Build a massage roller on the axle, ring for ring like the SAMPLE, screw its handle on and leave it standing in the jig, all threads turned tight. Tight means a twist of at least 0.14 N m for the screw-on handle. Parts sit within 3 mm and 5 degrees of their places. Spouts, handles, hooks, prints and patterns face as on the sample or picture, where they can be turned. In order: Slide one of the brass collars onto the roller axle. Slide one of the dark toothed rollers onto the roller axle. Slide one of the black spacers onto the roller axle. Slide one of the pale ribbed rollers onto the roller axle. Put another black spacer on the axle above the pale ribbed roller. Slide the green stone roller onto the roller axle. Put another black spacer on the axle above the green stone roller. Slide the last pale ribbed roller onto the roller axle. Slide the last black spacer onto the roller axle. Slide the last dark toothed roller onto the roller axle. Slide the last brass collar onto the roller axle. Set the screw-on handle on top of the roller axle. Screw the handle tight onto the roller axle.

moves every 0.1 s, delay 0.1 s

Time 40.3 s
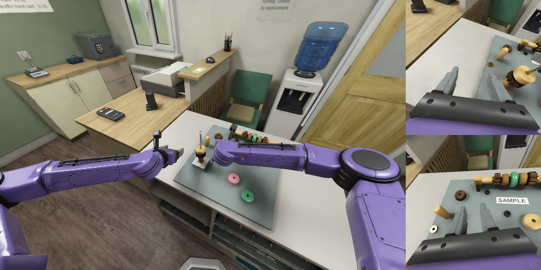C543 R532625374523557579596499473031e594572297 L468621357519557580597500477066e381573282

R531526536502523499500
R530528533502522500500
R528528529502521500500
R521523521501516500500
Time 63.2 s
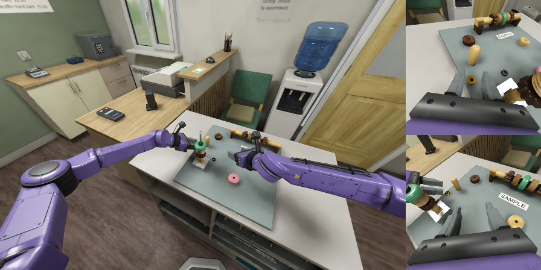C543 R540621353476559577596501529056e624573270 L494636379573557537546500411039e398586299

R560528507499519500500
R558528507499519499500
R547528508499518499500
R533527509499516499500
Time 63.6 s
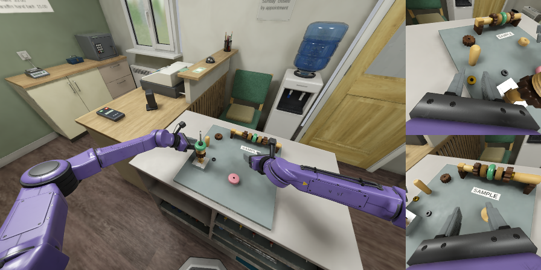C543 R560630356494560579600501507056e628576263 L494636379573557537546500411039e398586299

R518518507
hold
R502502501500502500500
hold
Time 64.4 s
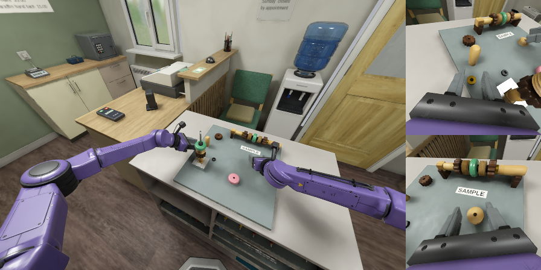C543 R567637358504561579600500495056e628578264 L494636379573557537546500411039e398586299

R501517505
R501510502
hold
hold
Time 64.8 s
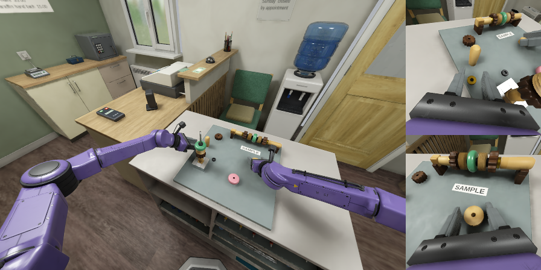C543 R568643360504561579600500495056e626581266 L494637379573557537546500411039e398586298

R500500500500500500460
R500500500500500500460
R500500500500500500460
R500500500500500500490
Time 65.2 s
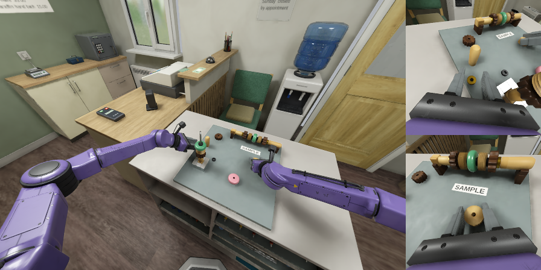C543 R568643360504561579600500495041e626582266 L494637379573557537546500411039e398586299

R500500500500500500490
R500500500500500500490
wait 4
R497485500500497500500
R492469500500494500500
R482454500500491500500
R471450499500488500500
R461450499500486500500
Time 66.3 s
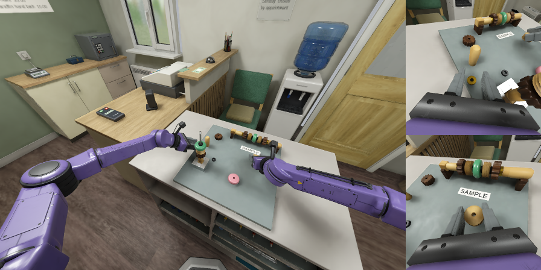C543 R565635360499561579600500500041e627578264 L494637379573558537546500411039e398586298

R455452499500485500500
R451455499500485500500
R450457499500485500500
R449457499500484500500
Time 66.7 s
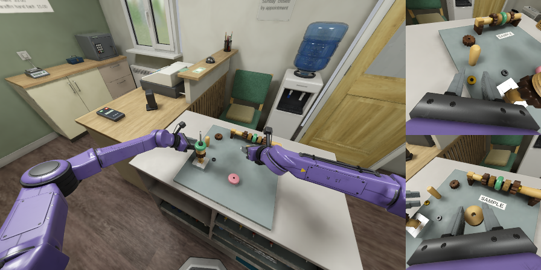C543 R551618360486561578598500517041e625572268 L494637379573557537546500411039e398586299

R448458498500484500500
R448458498500484501500e482485521
R448458498500484501500
R448459498500484501500
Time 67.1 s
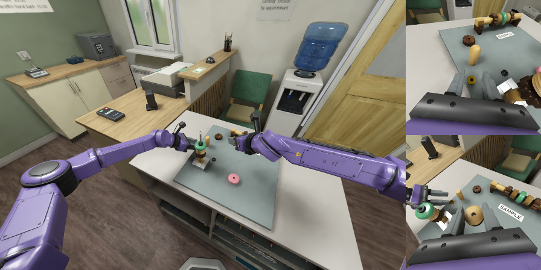C543 R533603359472561574593500535041e620566275 L494637379573557537546500411039e398586299

R446461497500483500500
R444465497500483500500
R442469496500483500500
R446478496501484501500
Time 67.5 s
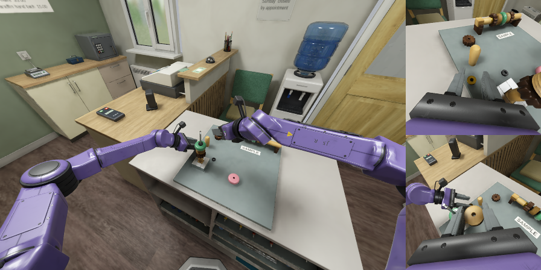C543 R514590358458561567585500553041e612560283 L494636379573558537546500411039e398586299

R454488496501486501500
R469499498501491501500
R484506499500495500500
hold
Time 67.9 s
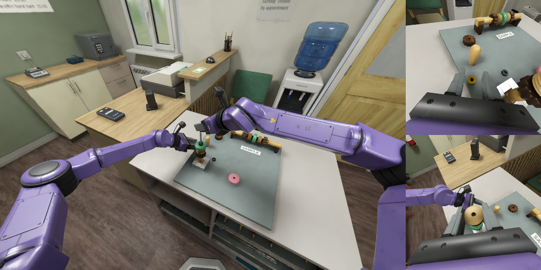C543 R497584357447561559574500567041e603557289 L494637379573557537546500411039e399586299

R499504500
hold
hold
hold
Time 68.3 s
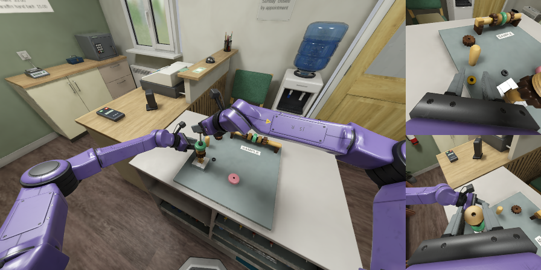C543 R496586357446561558573500568041e602558290 L494636379573557537546500411039e398586299

R501501499
R501503499
R501506499
R500509499
R500519500
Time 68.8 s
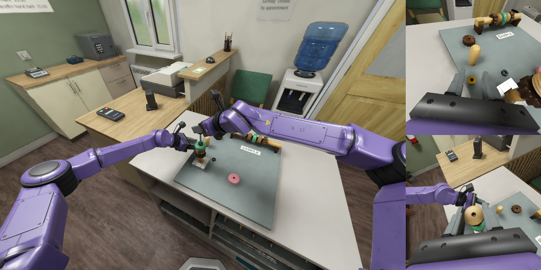C543 R496587357446561558573500568041e602558290 L494636379573557537546500411039e398586299

R500529500
R500536500
R500537499
R500530499
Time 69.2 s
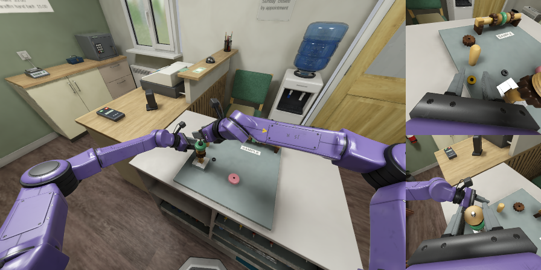C543 R496596357446561558573500568041e602562291 L494637379573557537546500411039e398586299

R500522499
R500511499
R500505499
hold
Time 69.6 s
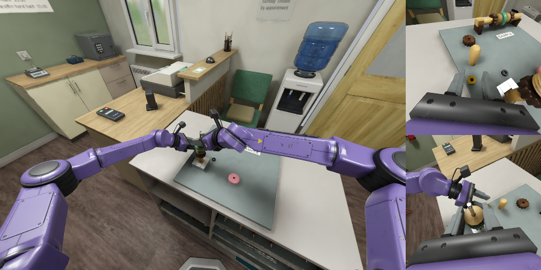C543 R496604357446561558573500568041e603566292 L494636379573557537546500411039e398586299

hold
R500502500500500500516
hold
hold
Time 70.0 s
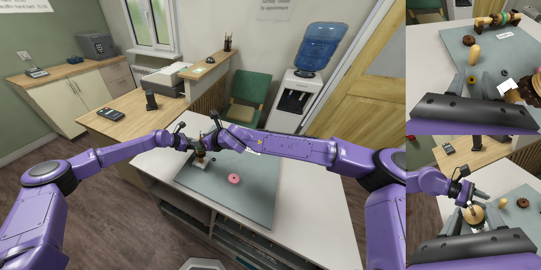C543 R496605357446561558573500568057e603566292 L494637379573557537546500411039e398586299

hold
R502498498
R510496489e512502492
R520494480500499500500
R526496478500495501500
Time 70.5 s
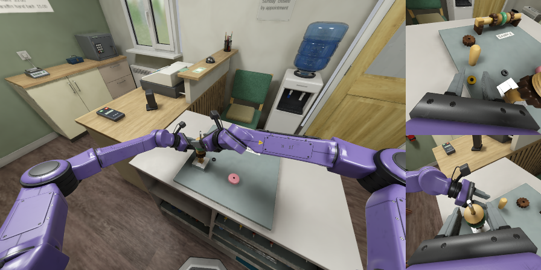C543 R497604356446561558573500568057e604566291 L494637379573557537546500411039e399586298

R527501484501489502500
R525514497501484503500
R523528509502480504500
R521539517502479505500
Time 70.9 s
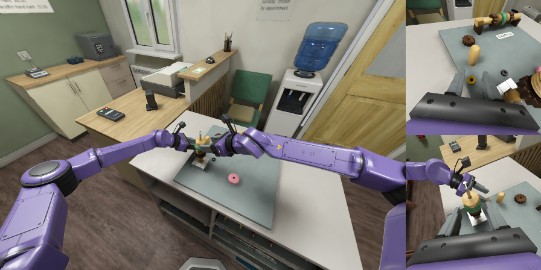C543 R506605350439559553566500575057e614569283 L494636380573557537546500411039e398586299

R520545521503478505500
R519550521503479505500
R516553520503479505479
R509551516503482505500
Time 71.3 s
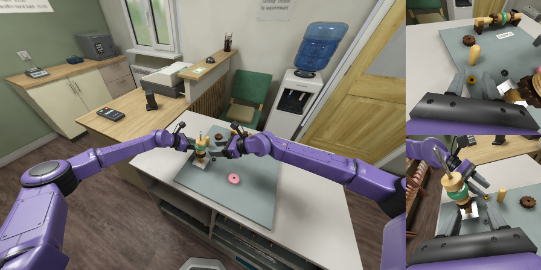C543 R513620356425555536545502590057e616580281 L494637379573557537546500411039e398586299

R503544511503485504500
R499528505
R499513502502495501500
hold
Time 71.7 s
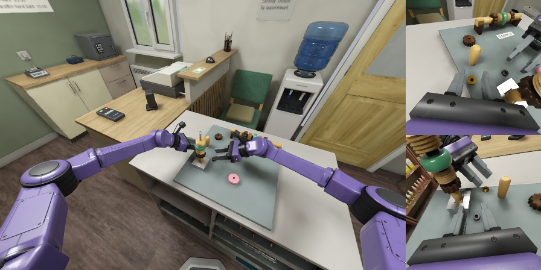C543 R515635361416550523527501596036e611593283 L494637379573558537546500411039e398586298

hold
hold
R496509501
R493517503
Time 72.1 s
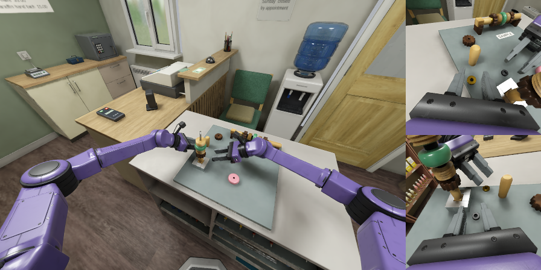C543 R515636361416549522525500597036e611594283 L494637379573557537546500411039e398586299

R493521502
R495517502
R499511500
R500505500
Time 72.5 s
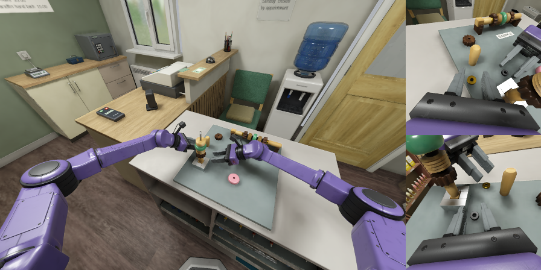C543 R513642362416550522525500597036e608597284 L494637379573557537546500411039e399586298

hold
R500500500500500500464
hold
hold
hold
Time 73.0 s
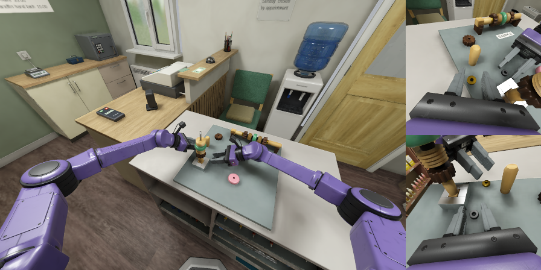C543 R513643362416550522525500597036e608598284 L494637379573557537546500411039e398586299

hold
hold
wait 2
R500485500500502500500
R501470500500505500500
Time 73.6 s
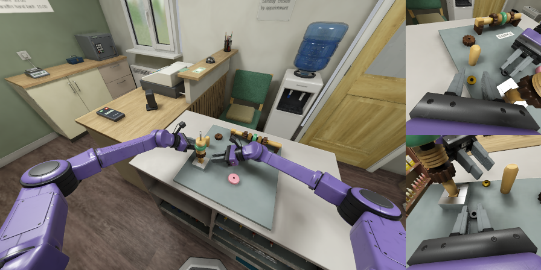C543 R513643362416550522526500597020e608598284 L494637379573557537546500411039e398586299

R503453498500509500500
R505445496500512500500
R504439494500514500500
R502438493500515500500
